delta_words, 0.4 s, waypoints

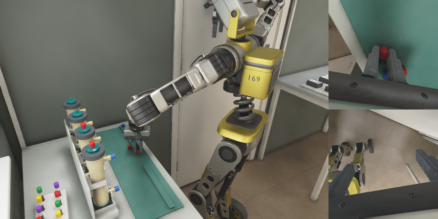R 300 277 1405, 2 100 7, 47 -7 88, 110. L -117 714 914, 0 100 1, -100 0 4, 15. Base. Camera 1503, 0 48 88, 100 -1 0

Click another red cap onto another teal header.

R right 0 L left 50 up 150 near 22 cw 19 close 15 B500500500
